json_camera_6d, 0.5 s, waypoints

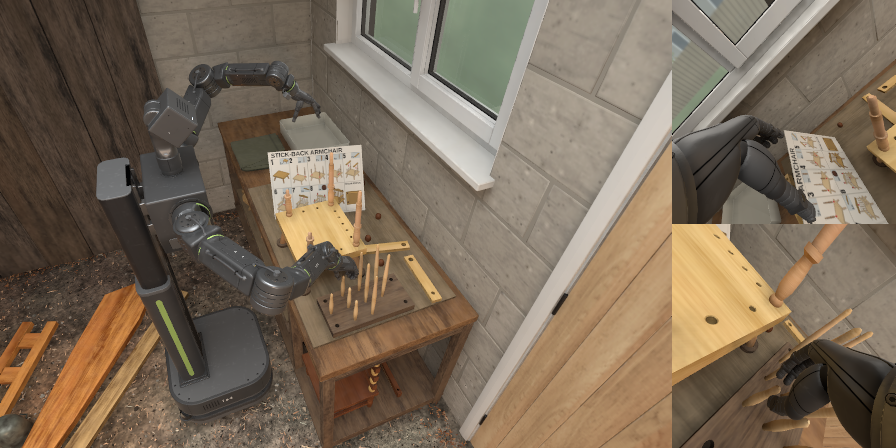R 26 181 1410, -2 74 68, 84 -35 41, 23, tips 13 21 104, 18 57 106, 3 57 105, -11 57 102, -23 59 92. L -114 -408 1540, -2 73 68, -92 25 -30, 81, tips 13 10 103, 18 -89 104, 3 -90 105, -11 -90 102, -24 -88 86. Base. Camera 1243, 2 -73 -68
{"right": {"position": [0.026, 0.181, 1.410], "rotation": [-0.545, -0.576, 0.609, 0.838, -0.354, 0.415], "gripper": 0.023, "thumb": [0.013, 0.021, 0.104], "index": [0.018, 0.057, 0.106], "middle": [0.003, 0.057, 0.105], "ring": [-0.011, 0.057, 0.102], "little": [-0.023, 0.059, 0.092]}, "left": {"position": [-0.114, -0.408, 1.540], "rotation": [0.386, 0.633, -0.671, -0.922, 0.248, -0.297], "gripper": 0.081, "thumb": [0.013, 0.010, 0.103], "index": [0.018, -0.089, 0.104], "middle": [0.003, -0.090, 0.105], "ring": [-0.011, -0.090, 0.102], "little": [-0.024, -0.088, 0.086]}, "base": [0.000, 0.000, 0.000]}

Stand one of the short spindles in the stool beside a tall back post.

{"right": {"position": [0.026, 0.195, 1.424], "rotation": [-0.542, -0.576, 0.612, 0.840, -0.354, 0.411], "gripper": 0.023, "thumb": [0.013, 0.022, 0.104], "index": [0.018, 0.057, 0.106], "middle": [0.003, 0.056, 0.105], "ring": [-0.011, 0.057, 0.103], "little": [-0.023, 0.058, 0.092]}, "left": {"position": [-0.114, -0.408, 1.539], "rotation": [0.386, 0.632, -0.672, -0.922, 0.249, -0.296], "gripper": 0.081, "thumb": [0.013, 0.010, 0.103], "index": [0.018, -0.089, 0.104], "middle": [0.003, -0.090, 0.105], "ring": [-0.011, -0.090, 0.102], "little": [-0.024, -0.088, 0.086]}, "base": [0.000, 0.000, 0.000]}
